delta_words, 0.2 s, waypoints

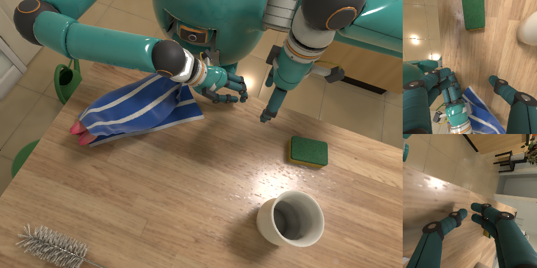R 144 572 359, 76 65 5, 65 -76 4, 6, tips 0 -13 146, 12 10 147, -12 10 146. L 181 442 275, 0 100 -1, -35 -1 -94, 69, tips 0 44 145, 12 -42 147, -12 -43 146. Base. Camera 614, 8 92 40, 100 -8 0

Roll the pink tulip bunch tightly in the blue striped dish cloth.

R right 1 up 11 tipaway 0 close 1t500502499i500500500m500500500 L right 0 open 1t500501500i500500500m500500500 B500500500
